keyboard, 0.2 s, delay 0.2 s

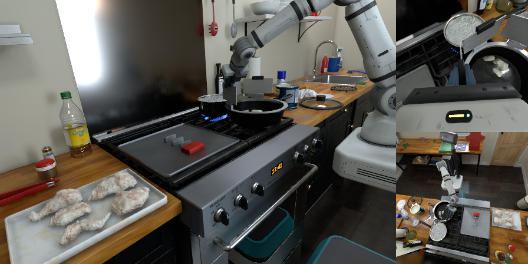R 130 194 1114, -22 73 65, 95 1 30, 13. Base. Camera 1331, -2 35 94, 100 7 0

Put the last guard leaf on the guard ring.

> f3 x13
